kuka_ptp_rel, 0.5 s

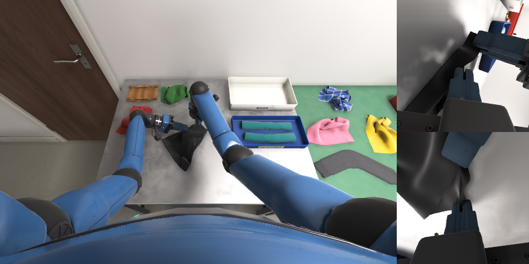R joints -23 34 62 0 -95 -108, 591 -2 32, 1 1 -100, 76 65 1, 2. L joints 6 20 62 64 -91 -11, 549 67 35, 2 -91 -42, -1 -42 91, 2. Torso joints 726. Base. Head 0 60. Camera 97 0 785, 50 0 -87, 0 -100 0

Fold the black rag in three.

R: PTP_REL {A1 1.86, A2 -1.66, A3 6.29, A4 2.87, A5 -2.94, A6 13.83}
R: GRIP(0.0)
L: PTP_REL {A1 0.48, A2 -1.18, A3 6.03, A4 -1.53, A5 -1.68, A6 -0.80}
L: GRIP(1.1)
